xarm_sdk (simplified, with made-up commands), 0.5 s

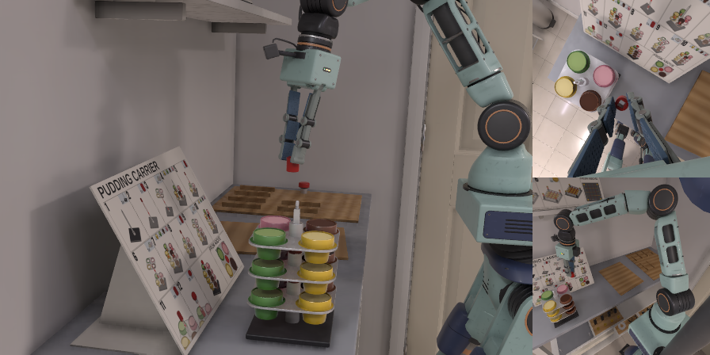R 467 289 295, 15 13 -98, 68 -73 1, 23. Base. Camera 368 1407 474, 13 -97 -20, -99 -14 3
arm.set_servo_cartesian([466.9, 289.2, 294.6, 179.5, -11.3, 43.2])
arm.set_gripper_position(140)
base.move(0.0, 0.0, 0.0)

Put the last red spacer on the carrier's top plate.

arm.set_servo_cartesian([469.0, 308.2, 300.2, 179.7, -12.2, 46.0])
arm.set_gripper_position(79)
